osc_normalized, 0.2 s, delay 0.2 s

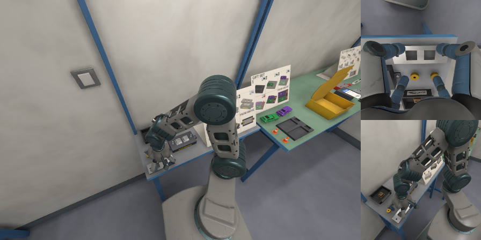R 368 176 70, 8 5 -100, 54 84 8, 91, tips 0 -55 157, 55 0 157, 0 55 157, -54 0 157. Base. Camera 17 145 761, 66 -15 -74, -23 -97 0

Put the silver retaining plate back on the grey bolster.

[-0.002, 0.005, -0.096, -0.010, 0.033, 0.000, -0.16, 0.000, 0.000, 0.000, 0.000, 0.000, 0.000, 0.000, 0.000, 0.000, 0.000, 0.000, 0.000, 0.000, 0.000, 0.000]
